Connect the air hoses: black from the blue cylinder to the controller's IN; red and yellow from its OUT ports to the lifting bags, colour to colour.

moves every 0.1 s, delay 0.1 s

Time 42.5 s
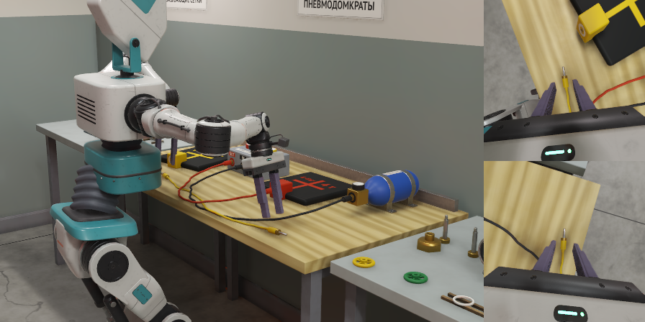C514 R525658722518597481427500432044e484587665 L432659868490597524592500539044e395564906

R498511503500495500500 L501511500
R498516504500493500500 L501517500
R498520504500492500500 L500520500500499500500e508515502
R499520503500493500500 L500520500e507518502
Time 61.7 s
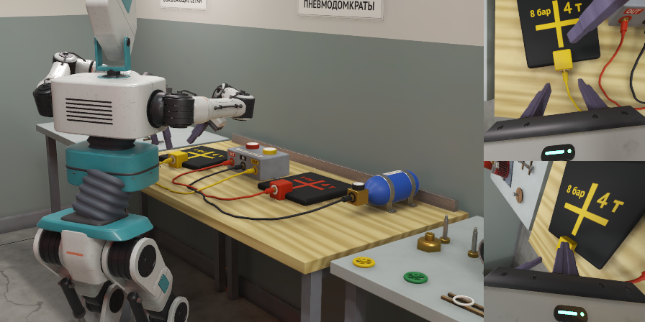C514 R453642912450582529571558460008e503590819 L424643899518596519573500431070e338565882

R512464473491499486540 L483462488e480481491
R509475480494499491540 L487474491e485487493
R506484488497500495500 L492484494e491491495
R503493495 L496493497e496496498
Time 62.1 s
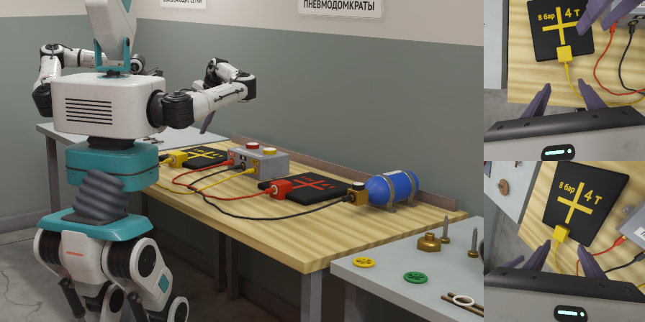C514 R457629903464591521579542456070e504578817 L418630895518596519573500431070e331559879

hold
R499501500
hold
hold
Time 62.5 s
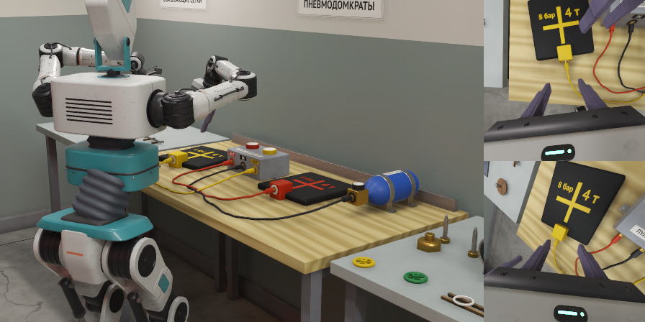C514 R457629902464591521579542456070e504577817 L418630895518597519573500431070e331559879

hold
hold
hold
hold
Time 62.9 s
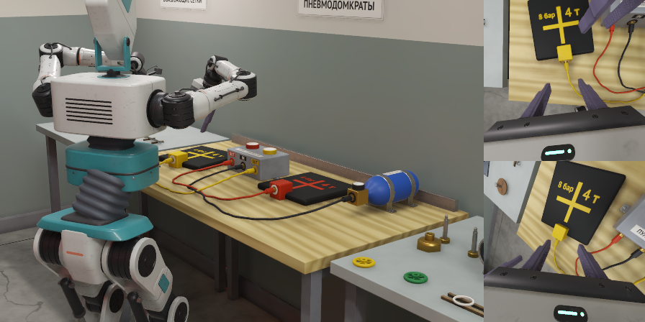C514 R457629902464591521579542456070e504578817 L418630895518597519573500431070e331559879

hold
hold
hold
hold
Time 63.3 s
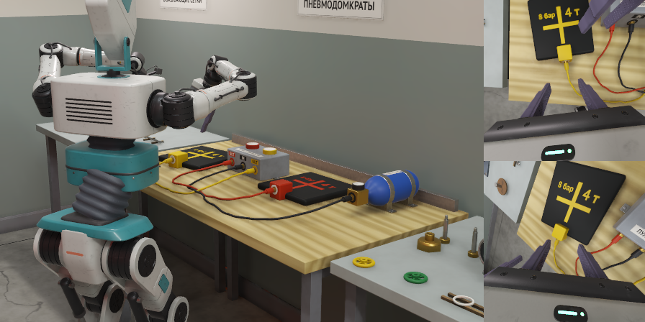C514 R457629902464591521579542456070e504578817 L418630895518597519573500431070e331559879

done
